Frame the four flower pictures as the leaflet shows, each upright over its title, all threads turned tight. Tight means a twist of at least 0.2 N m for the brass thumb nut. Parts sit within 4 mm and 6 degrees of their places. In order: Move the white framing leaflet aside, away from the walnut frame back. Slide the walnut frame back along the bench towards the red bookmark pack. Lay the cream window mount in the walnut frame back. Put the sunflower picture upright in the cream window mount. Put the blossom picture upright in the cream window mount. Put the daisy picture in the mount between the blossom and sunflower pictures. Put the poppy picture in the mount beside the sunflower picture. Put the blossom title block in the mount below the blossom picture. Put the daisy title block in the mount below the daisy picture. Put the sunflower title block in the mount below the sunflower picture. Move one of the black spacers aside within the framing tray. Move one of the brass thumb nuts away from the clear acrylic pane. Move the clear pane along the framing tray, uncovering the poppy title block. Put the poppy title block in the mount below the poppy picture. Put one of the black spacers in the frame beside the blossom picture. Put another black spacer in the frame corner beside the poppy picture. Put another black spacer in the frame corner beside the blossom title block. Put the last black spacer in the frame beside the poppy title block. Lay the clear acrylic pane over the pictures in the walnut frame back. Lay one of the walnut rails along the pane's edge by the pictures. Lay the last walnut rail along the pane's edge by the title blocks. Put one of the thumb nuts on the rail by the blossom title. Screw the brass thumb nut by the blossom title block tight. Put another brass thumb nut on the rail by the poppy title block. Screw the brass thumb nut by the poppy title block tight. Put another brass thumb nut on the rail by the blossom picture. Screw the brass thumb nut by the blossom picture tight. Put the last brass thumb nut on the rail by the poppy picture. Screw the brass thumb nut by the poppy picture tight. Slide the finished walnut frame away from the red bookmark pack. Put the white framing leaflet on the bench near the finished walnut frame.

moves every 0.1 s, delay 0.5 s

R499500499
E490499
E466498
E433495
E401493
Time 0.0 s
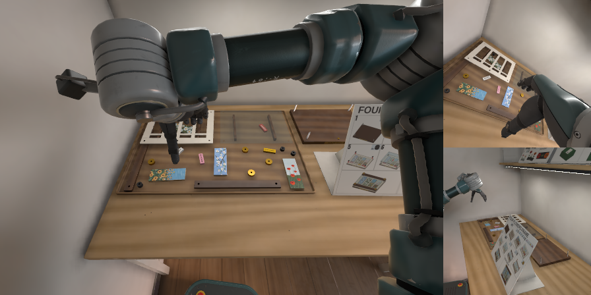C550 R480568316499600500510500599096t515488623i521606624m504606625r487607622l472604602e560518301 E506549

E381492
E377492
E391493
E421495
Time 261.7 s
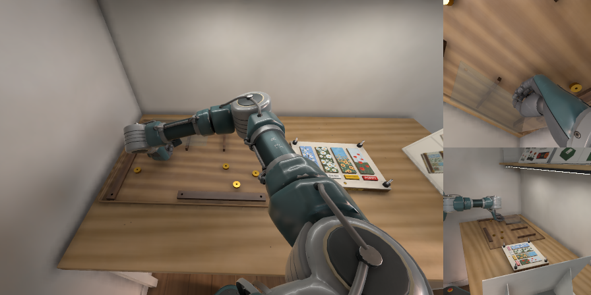C547 R449623375505531595498595469000t516549621i521561625m505562624r488563621l473559609e521564337 E462546

R500487491518500500500
R499486492517500500500
R499487493514500499500
R499491495509500499500
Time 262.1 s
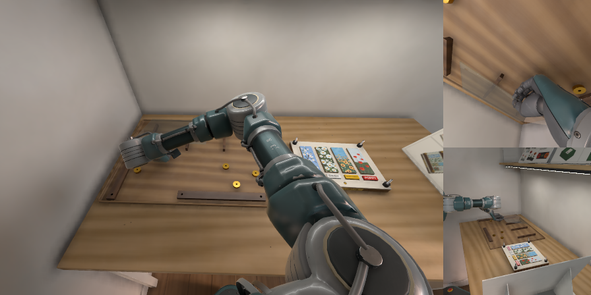C547 R449619373505509599500600491000t516548622i521561625m505561624r488562621l473559609e519565337 E462546

R500496497t503527484i499483493m500494498r500498500
hold
hold
R502491499
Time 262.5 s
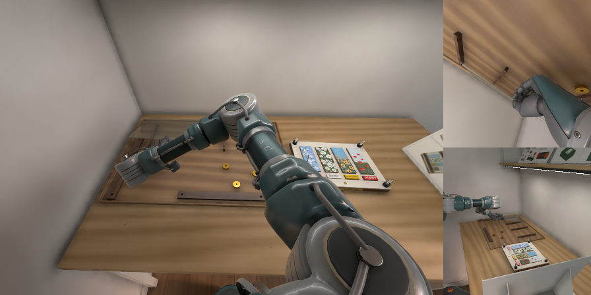C547 R449613370505484599500599516000t516547622i521561625m505561624r488560620l473559609e515565336 E462546

R505483500502499500500r500497499
R514480502502498500500
R523483504501498500500
R526490505501498500500
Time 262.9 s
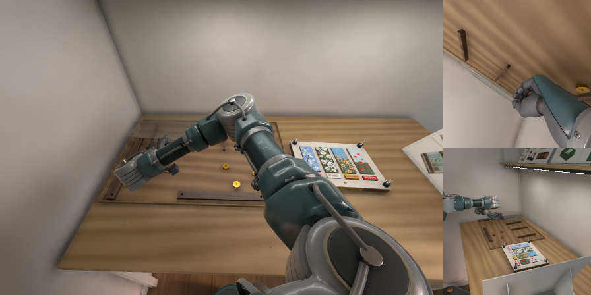C547 R449612369505480598501598520000t516547622i520561625m505561624r488560621l473559609e514565336 E462546

R522496505502498500500
R513499502
R504499500501499500500
hold
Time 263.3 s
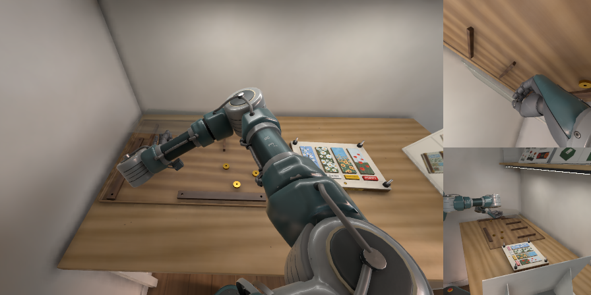C547 R452606370503479598501598521000t516547622i520561624m504561624r487559621l473559609e518562337 E462546

hold
B499500499
B492499493
B480498481
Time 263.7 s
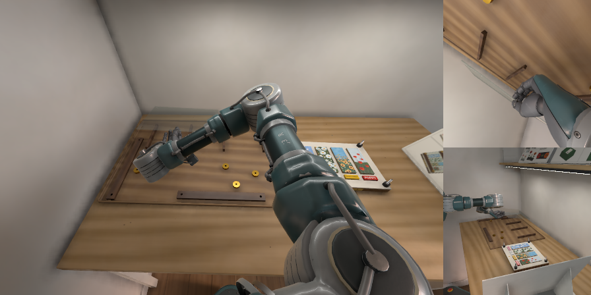C547 R461604372501479598500598521000t516547622i520561624m504561624r487559621l473559609e528560338 E462546

B465496467
B452496455
B444495447
B440495443
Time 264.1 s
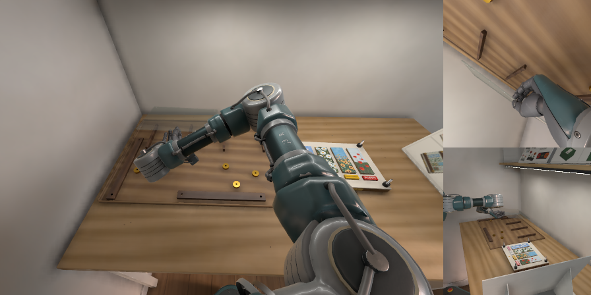C547 R461604372500479598500598521000t516547622i520561624m504561624r487559620l473559609e529560338 E462546

B440496443
B443496447
B451496453
B461497463
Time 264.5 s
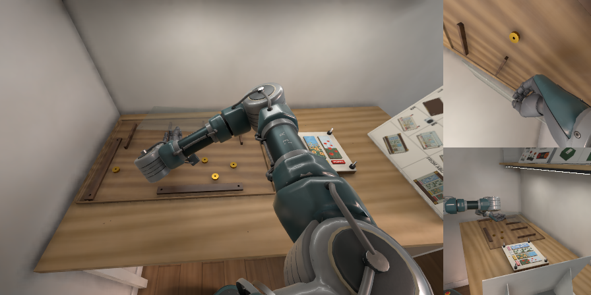C547 R462604371500479598500598521000t516547622i520561624m504561624r487558620l473559609e525559340 E462546

B475498476
B489499490
Rt502528484m500495499
hold
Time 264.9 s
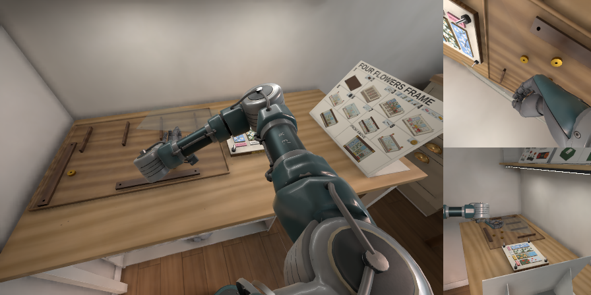C547 R460604372500479598500598521000t516547622i520561624m504561624r487559620l473559609e524560341 E462546

hold
hold
hold
hold
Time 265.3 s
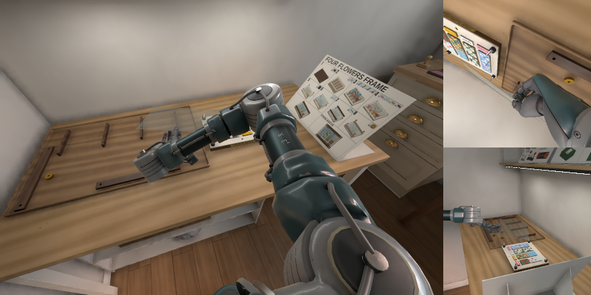C547 R460604373500479598500598521000t516547622i520561624m505561624r487559621l473559609e527560339 E462546

hold
hold
R512499501501499500500
R526499504501497500500
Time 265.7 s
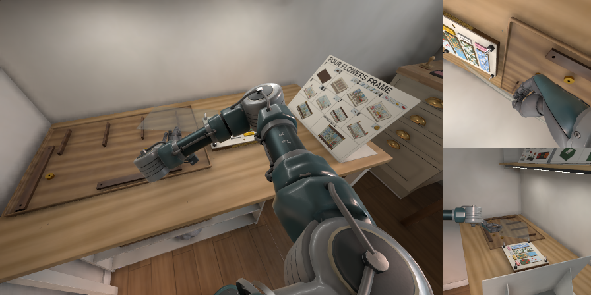C547 R461604372500479598500598521000t515547623i520560624m504561624r487559621l473559609e529560338 E462546

R538499507501496500500
R542498509502496500500
R545498510502496500500
R547499510502495499500
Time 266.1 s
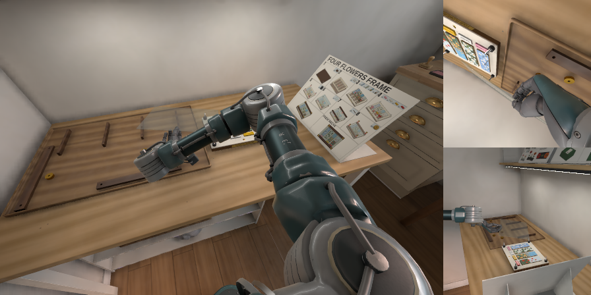C547 R461604372500479598500598521000t515547623i520560624m504561624r487559621l473559609e529560338 E462546

R548499509502495499500
R549499509501495500500
R548499510501495500500
R548499510502495500500
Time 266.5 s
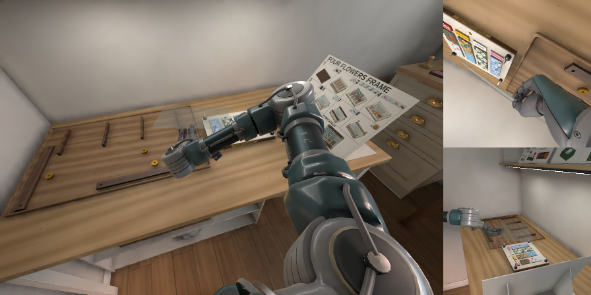C547 R475604375495478597499598522000t515547623i520560624m504561624r487559621l473559609e545558337 E462546

R548499510502495500500
R548500510501495500500
R544501509501495500500
R538501508502496500500
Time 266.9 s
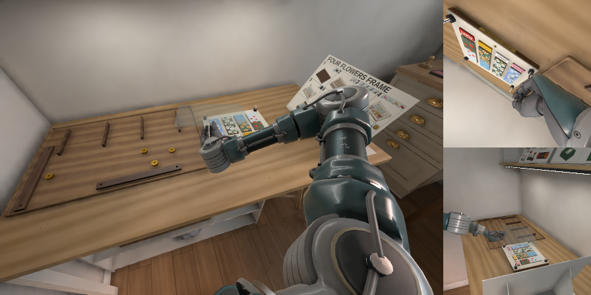C547 R497604381487477597497597522000t515547623i520560624m504561624r487559621l473559609e570557330 E462546

R527504505502497500500
R516507503
R506505501
hold
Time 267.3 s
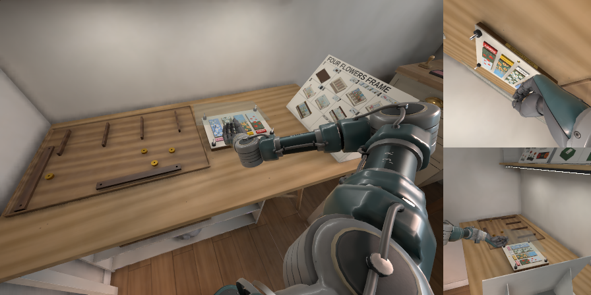C547 R518604386480477595496597523000t515547623i520560624m504561624r487559621l473559609e592556314 E462546

Rt503529483i500484494r501497499
hold
hold
hold
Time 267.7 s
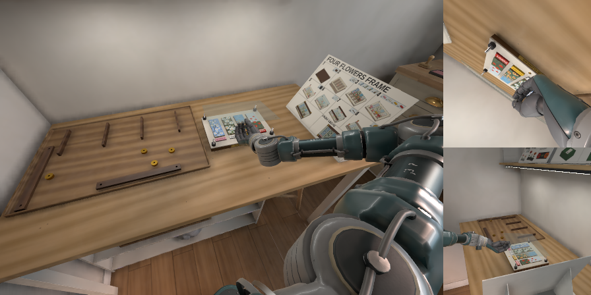C547 R527607388476476594495597524000t515547623i520560624m504561625r487559621l473559609e600556304 E462546

hold
R499498499
hold
hold
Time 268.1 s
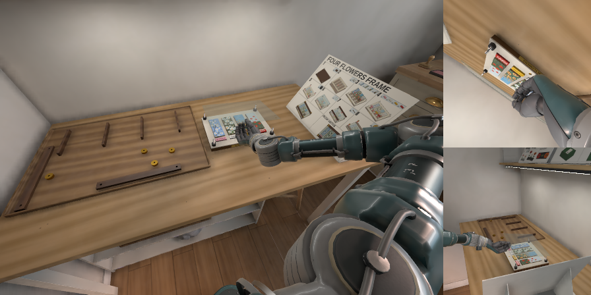C547 R528607388476476594495597524000t515547623i521560624m504561625r488558620l473559609e601556304 E462546

hold
R499504498501496499500
R498510498500493498500
R498513499497495498500
R499512499494499498500
R500510499489500497500
R500510499485500497500
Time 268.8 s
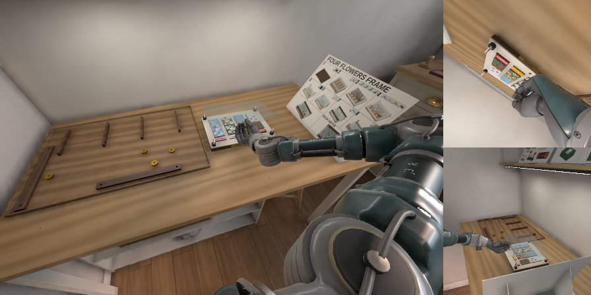C547 R528607388476476594495597524000t515547623i521560624m504561625r488558620l473559609e600556304 E462546

R499508500483501497500
R499507500483501496500
R499504500488500497500
hold
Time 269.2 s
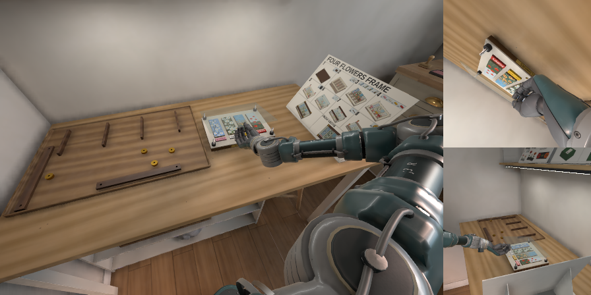C547 R527612388470480593496598520000t515547622i521560624m504561625r488559621l473559609e600556305 E462546

Rt503525485r500493497
R500499498500500501500
hold
hold
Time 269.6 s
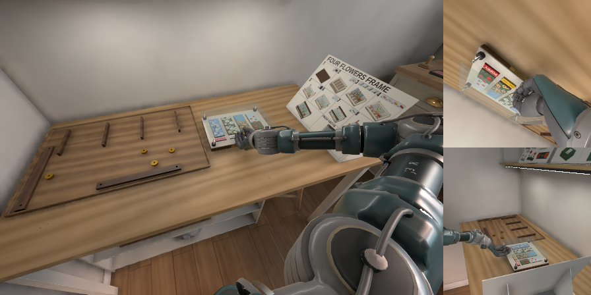C547 R527617389470503595502600498000t515548622i521561625m504561625r488561621l473559609e600556305 E462546

hold
hold
hold
hold
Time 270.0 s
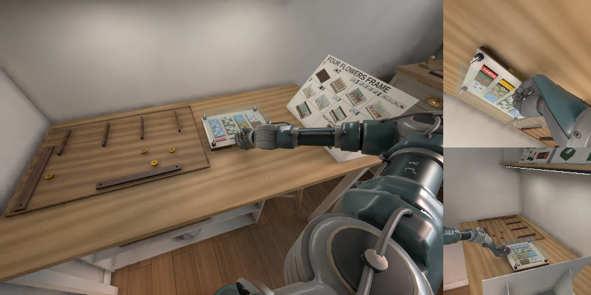C547 R527618389470510595503599490000t515549622i521561625m504562625r487561621l473559609e600556305 E462546

hold
R500499498494501499500
R500499497489501497500
R499500498489501497500
R499501498491500497500
R500502498494500499500
R500502499
Rt504524486m500494497
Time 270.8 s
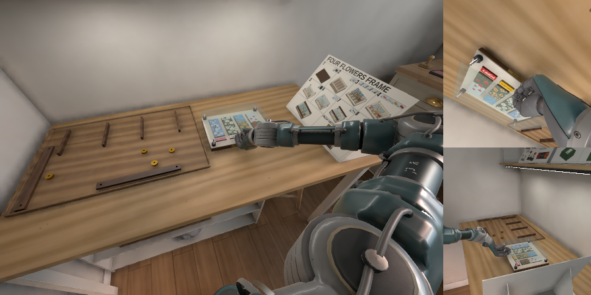C547 R527618388471516594505599485000t515549622i521561625m504562625r487562621l473559609e599556306 E462546

hold
hold
R499500499500501500500
R499499498
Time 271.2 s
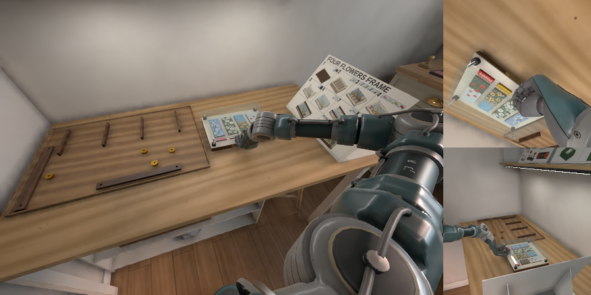C547 R527620388471528592508596473000t515549621i521561625m504562625r487562621l473559609e598556307 E462546

R500498497
R501498496
R501499496
R501500496t504523487r501491496
hold
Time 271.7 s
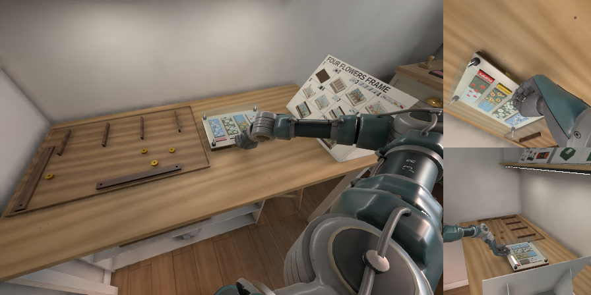C547 R527620388472528592508596474000t515549621i521561625m504562625r487562621l473559609e598556308 E462546

R500500497
R500500497
R500500497
R500501498
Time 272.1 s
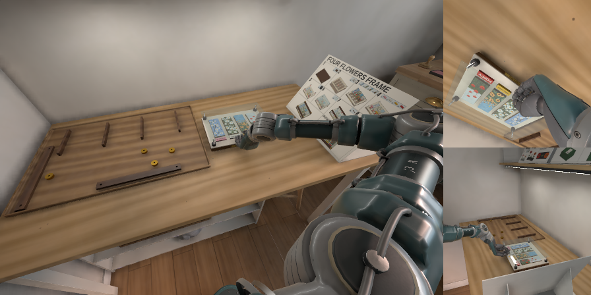C547 R527620387472528592508596474000t515549621i521561625m504562625r487562621l473559609e598556307 E462546

R500501499
R500501499
hold
hold
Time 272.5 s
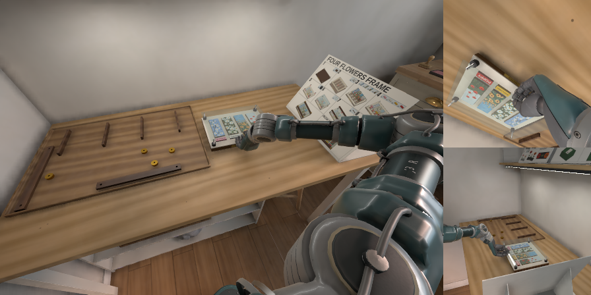C547 R527620386472528592508596474000t516549621i521561625m504562625r487561621l473559609e599556307 E462546

hold
R499500499496500499500
R499502500492500498500
R499503501491500498500
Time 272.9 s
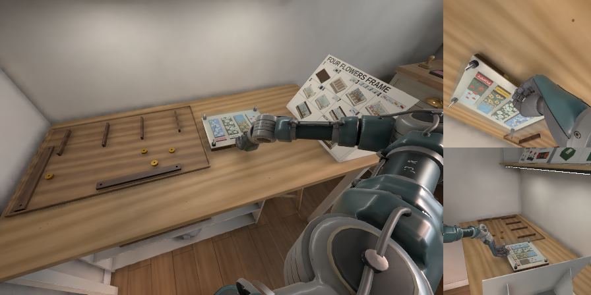C547 R527621387472528592508596474000t516549621i521561625m504561625r487561621l473559609e599556307 E462546

R499503500492500498500
R499502499493500498500
R499501499495500499500
R499500499497500500500
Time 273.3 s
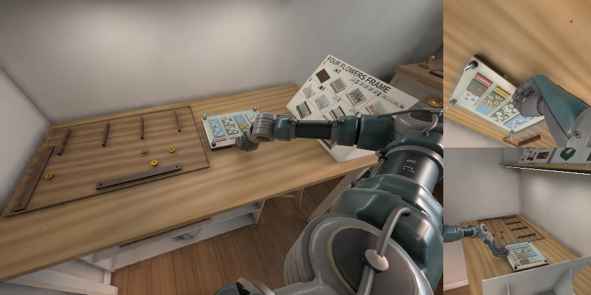C547 R527622387473532591509595470000t515549621i521561625m504562625r487562621l473559609e598556307 E462546

Rt503522487
hold
hold
R500500499496500499500
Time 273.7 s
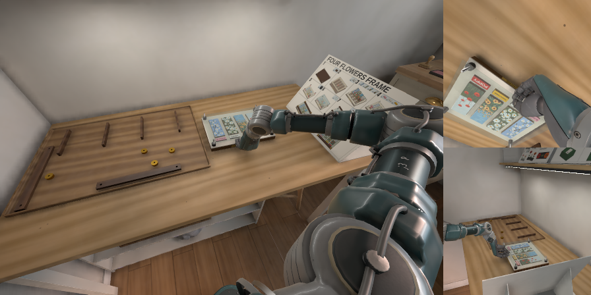C547 R527624387474542587512591459000t515550621i521561625m504562625r487563621l473559609e596556310 E462546

R500501500493500498500t503516492i499487496m500495498r501493497
R500500500495500499500t501506498i500496499m500498500r500498499
Rt500499500i500501500m500501500r500501500l500501500
R500499499499500500500t500499500l500502500
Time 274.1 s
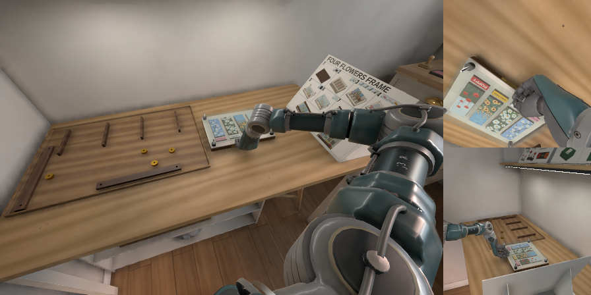C547 R527624387474544586513590458000t515550621i521561625m504562625r487563621l473559609e595556311 E462546

Rt500498500i500501499m500501499r500501500l500503500
hold
Rm500501500
Rm500501500
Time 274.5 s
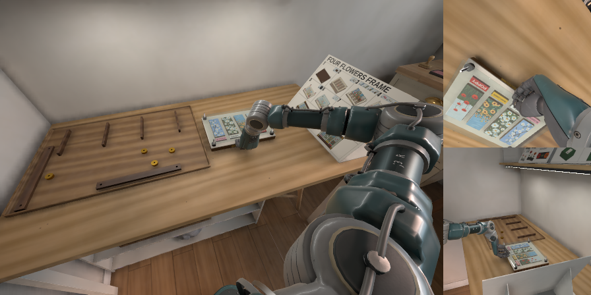C547 R527625387475550583515587453000t515549621i521562626m504563626r487564621l473559609e594556312 E462546

hold
Ri500499500
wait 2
R501500496m500501500
R501500494
R502500492
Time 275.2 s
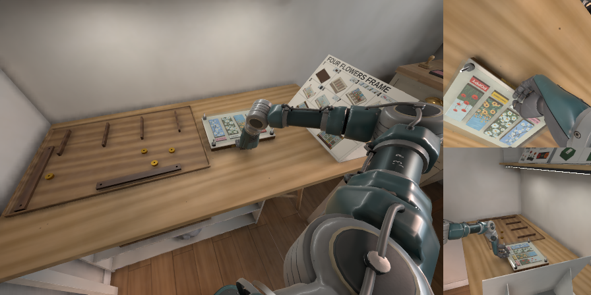C547 R527625387475550583515586452002t515547621i521564625m504564625r487566622l473562609e594556312 E462546

R502499491r500499499
R502496489495500499500i500498500
R502491490488500496500m500499500r500498500
R502483493480500493500t500495501i500499500m500498500r500498500l500501500
R501478495475500492500t500490502m500497500r500497500
R499482497482500495500t500489502i500499500m500496500r500497500
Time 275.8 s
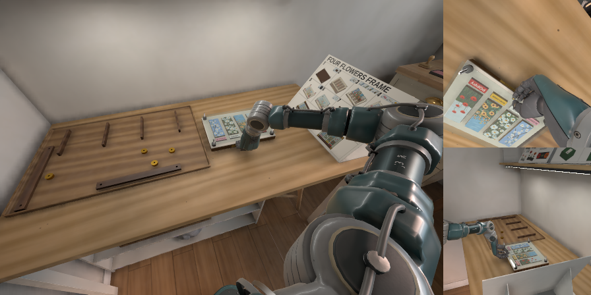C547 R528625385475550583515586452003t515547621i521564625m504565625r487566622l473562609e595556311 E462546

R499492498492500498500t500492501i500498500
Rt500495501
R500499499
R498498498
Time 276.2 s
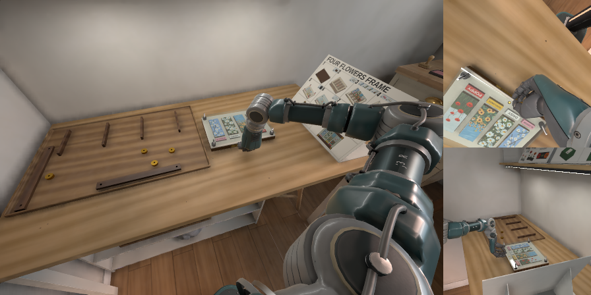C547 R529622382478565573519576438002t515546622i521562625m504564625r487564621l473562609e593555313 E462546

R491492495500502499500
R481485491498505499500
R466484485496509499500
R454486480495513499500
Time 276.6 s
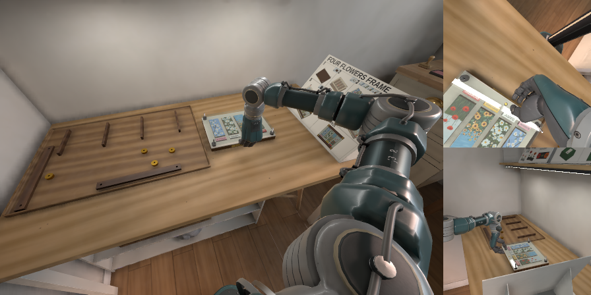C547 R529618380481577561522564426011t515535624i521561625m504561625r487561621l473563609e589554317 E462546

R445490477494515499500e462494525
R441493474493516499500e457491525
R440496473493516499500
R441498473493516500500
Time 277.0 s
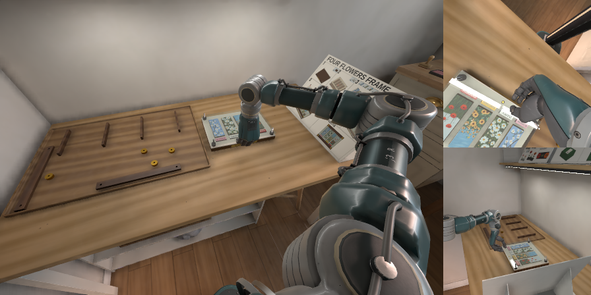C547 R525615379484578561520563425012t515533624i521561625m504560625r487561621l473563609e587554319 E462546

R445499475493515501500
R451499478494514501500
R459499482495511501500
R468499485496509502500e475499505
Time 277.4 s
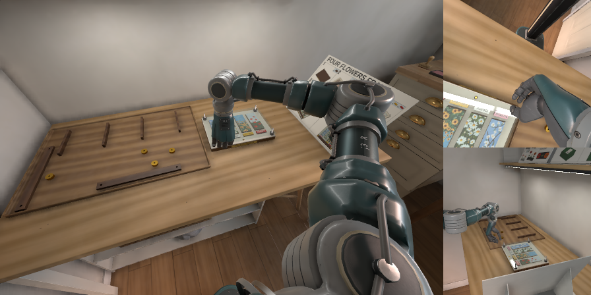C547 R503611369497583556504556417012t515533624i521560625m504560625r487561621l473563609e572551329 E462546

R483499491
R495499496
hold
R500500499500500500500
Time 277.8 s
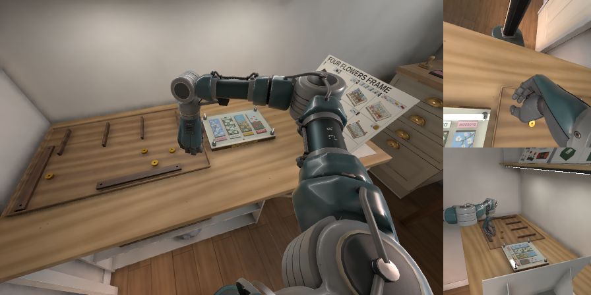C547 R483611360507588547487548413012t515533624i521560625m504560625r487561621l473563609e553551336 E462546

hold
Rt500499500i500501500
Rt500495501i500507502m500503501
Rt500482503i501520503m500515503r501490493l501496498
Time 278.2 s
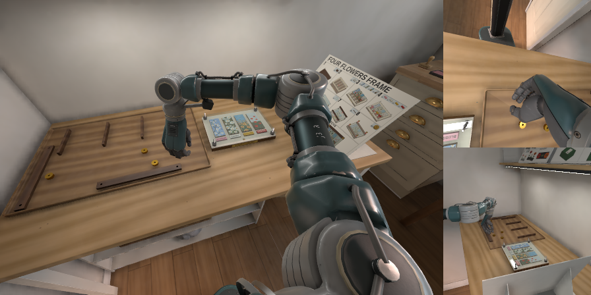C547 R472611355511590542477543413012t515533624i521560625m504560625r487561621l473563609e546551337 E462546

Rt500467501i502535501m501530503r502478474l505482487
Rt500465498i502535497m502533501r503481458l507474468
Rt500473496i501523496m502530497r501491460l504483459
Rr500501475l500496470
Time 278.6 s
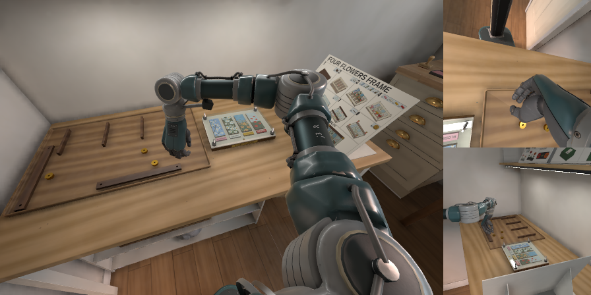C547 R472611355511590542477543413012t515533624i521561625m504560625r487561621l473563609e546551337 E462546

Rr500501492l499503486
Rr500500498l501500496
Rr500500498l501500498 B501500500
Rr500500498l500500498 B505501500
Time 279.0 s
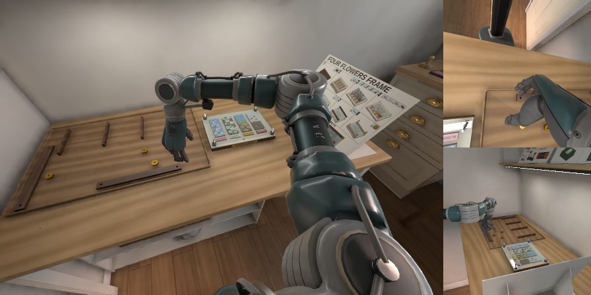C547 R472611355511590542477543413075t515502626i523596627m505589628r489539593l479543593e546551337 E462546

Rr500500498 B513503499
Rr500501499l500500499 B523506499
Rr500501499l500500499 B533508499
B540509498
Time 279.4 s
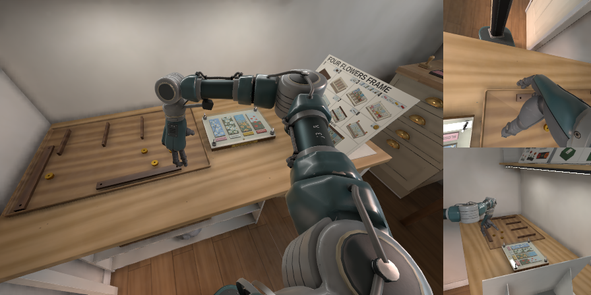C547 R472611355511590542477543413096t515488623i523606624m506606625r490539569l479539562e546551337 E462546

B545510498
B548511498
B549512498
B548512497
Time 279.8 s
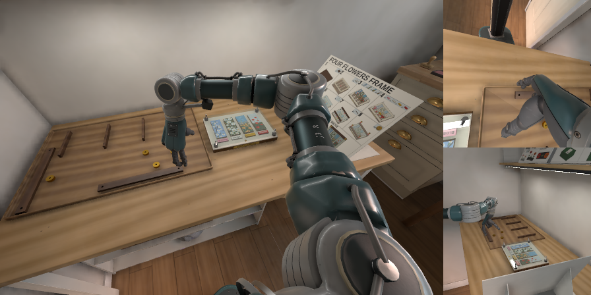C547 R471611356511590542477543413096t515488623i523606624m506606625r490540567l479539560e545551338 E462546

B546511498
B542509498
B535508498
B527506498
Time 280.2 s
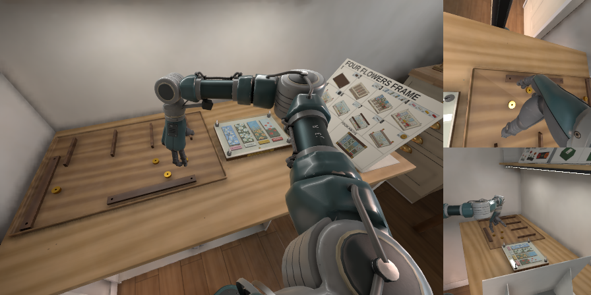C547 R472611355511590542477543413096t515488623i523606624m506606625r490540566l478539560e546551337 E462546

B518504499
B509502500
hold
hold
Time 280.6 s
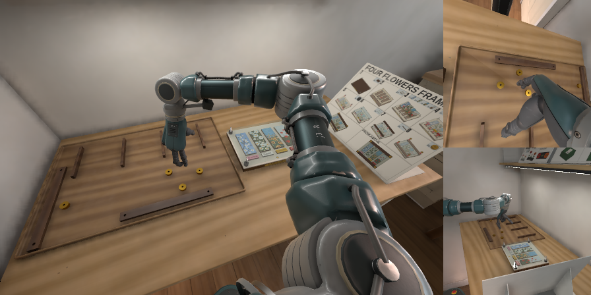C547 R472611355511590542477543413096t515488623i523606624m506606625r490540566l478539560e545551339 E462546

hold
hold
hold
hold
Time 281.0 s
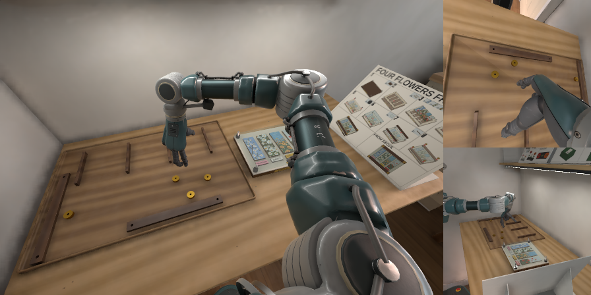C547 R473611355511590542477543413096t515488623i523606624m506606625r490540566l478539560e547551337 E462546

hold
R485499492498504501500t500509501i500496501m500496500
R468499485497509501500t500514501i500491501m500490500
R454499480495512501500t500515501i500488501m500487500
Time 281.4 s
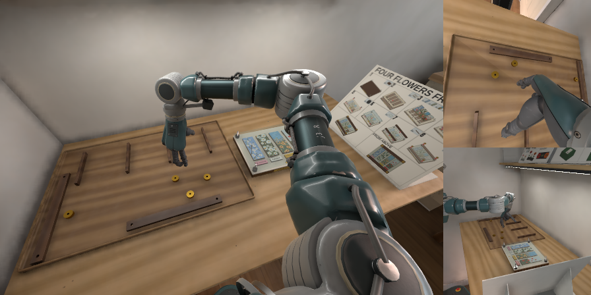C547 R472611355511590542477543413096t515488623i523606624m506606625r490540566l478539560e546551338 E462546

R447498477494514502500t500513500i500488500m500487500e460501501
R442498474494516504500t500513500i500489500m500488500e457500499
R440499473494516504500t500514500i500489500m500488500
R440499473494516504500t500507500i500489500m500488500
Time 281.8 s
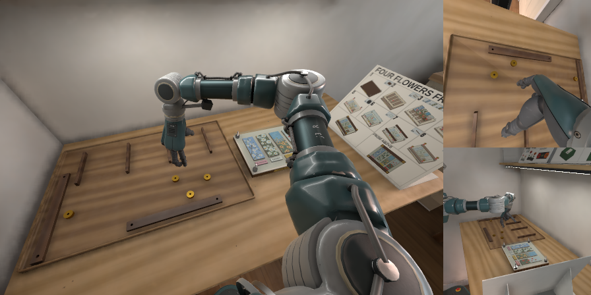C547 R471611355511590542477543413096t515488623i523605624m506606625r490540566l478539560e544551338 E462546

R439499473495517505500t500504500i500489500m500489500
R439499472495517506500t500502500i500495500m500495500e458504490
R440499472495517506500t500502500i500496500m500497500e458502487
R440500473495517506500e459504484
